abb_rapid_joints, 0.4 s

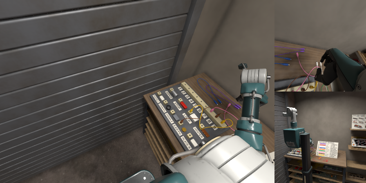R joints -13 39 56 94 -2 -103 66, 189 -705 1057, 2 -1 -100, -51 -86 0, 12, tips 18 28 106, 18 66 108, 6 44 74, -10 40 66, -21 39 59. Torso joints 878. Base. Head -25 52. Camera 119 -39 1593, 56 -26 -79, -42 -91 0
MoveAbsJ [-12.7,39.0,56.4,93.7,-1.6,-102.5,65.9], vmax, fine, tool0;
g_MoveTo 11.8;
Set_thumb [17.7,27.8,106.1];
Set_index [17.7,65.6,107.7];
Set_middle [6.2,43.6,74.0];
Set_ring [-10.0,40.4,66.1];
Set_little [-21.4,39.3,59.2];
Set_torso [878.1];
Set_base [0.0,0.0,0.0];
Set_head [-25.0,51.9];

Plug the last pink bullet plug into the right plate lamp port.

MoveAbsJ [-7.3,37.4,62.8,88.5,-12.2,-100.4,83.6], vmax, fine, tool0;
g_MoveTo 12.0;
Set_thumb [17.7,28.0,106.0];
Set_index [17.7,65.4,107.7];
Set_middle [6.2,43.7,74.2];
Set_ring [-10.1,40.5,65.4];
Set_little [-21.1,39.3,59.3];
Set_base [-0.1,-0.2,0.0];
